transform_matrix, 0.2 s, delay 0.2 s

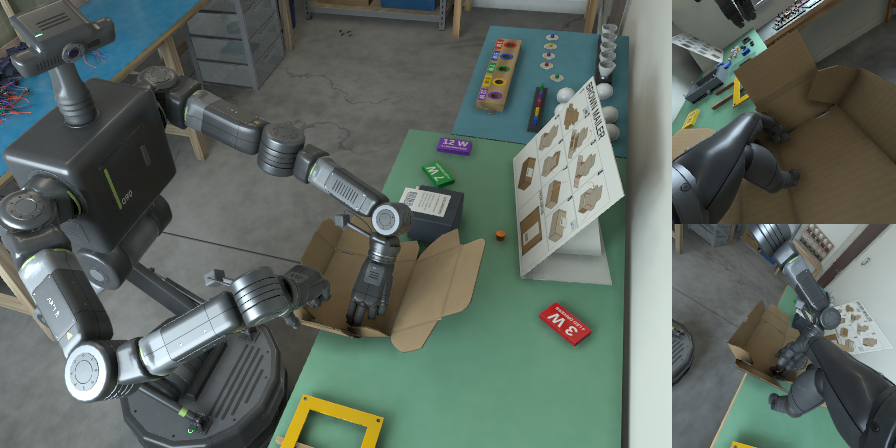R 530 -158 983, 0 7 -100, 8 99 7, 45, tips 15 17 124, 24 77 126, 6 77 125, -10 40 66, -22 39 60. L 585 -23 820, -16 -2 -99, -1 100 -2, 48, tips 15 -17 125, 24 -77 125, 6 -83 127, -10 -40 66, -21 -39 60. Base. Camera 873 -703 1825, -30 64 -70, 94 34 -9
right matrix: -0.997 0.083 0.005 0.530 0.083 0.994 0.071 -0.158 0.001 0.071 -0.997 0.983; gripper: 0.045; thumb: 0.015 0.017 0.124; index: 0.024 0.077 0.126; middle: 0.006 0.077 0.125; ring: -0.010 0.040 0.066; little: -0.022 0.039 0.060
left matrix: -0.987 -0.014 -0.161 0.585 -0.010 1.000 -0.021 -0.023 0.162 -0.019 -0.987 0.820; gripper: 0.048; thumb: 0.015 -0.017 0.125; index: 0.024 -0.077 0.125; middle: 0.006 -0.083 0.127; ring: -0.010 -0.040 0.066; little: -0.021 -0.039 0.060
base: 0.000 0.000 0.000

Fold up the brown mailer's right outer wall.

right matrix: -0.997 0.082 0.004 0.530 0.083 0.994 0.070 -0.158 0.002 0.070 -0.998 0.983; thumb: 0.014 0.017 0.124; ring: -0.010 0.040 0.065; little: -0.021 0.039 0.060
left matrix: -0.984 -0.013 -0.176 0.583 -0.016 1.000 0.019 -0.026 0.176 0.022 -0.984 0.815; gripper: 0.047; middle: 0.007 -0.081 0.128; little: -0.021 -0.040 0.059
base: 0.000 0.000 0.001
